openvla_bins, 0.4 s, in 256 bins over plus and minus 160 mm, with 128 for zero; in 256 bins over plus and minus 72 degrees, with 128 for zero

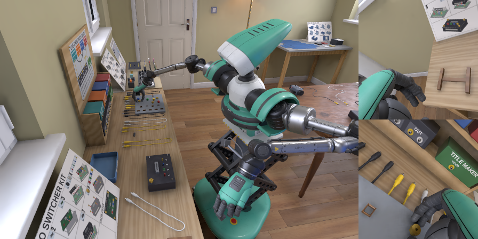R -304 -147 1667, -1 84 54, -99 8 -15, 21, tips 15 29 124, 23 65 125, 6 65 125, -10 40 66, -21 39 60. L 143 282 682, -1 85 53, 71 -37 60, 25, tips 15 -27 124, 24 -67 125, 6 -67 125, -10 -40 66, -22 -39 59. Base. Camera 805, 1 -84 -54

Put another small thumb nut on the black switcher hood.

128 128 128 128 128 128 30 128 133 128 128 124 128 128 122 128 128 128 128 128 128 128 128 128 128 128 128 128 67 128 128 128 128 128 128 128 128 128 128 128 128 128 128 128 128 128 128
